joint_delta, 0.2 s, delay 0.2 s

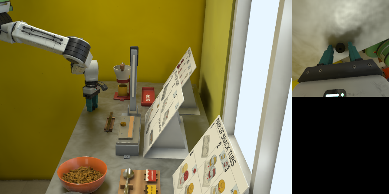R joints 54 80 -126 114 64 -63 -51, 757 -44 15, 0 0 -100, -86 -51 0, 47. Torso joints 468. Base. Camera -92 -1597 790, 57 73 -38, 79 -61 2

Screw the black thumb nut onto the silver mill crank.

R500501501500501500500470
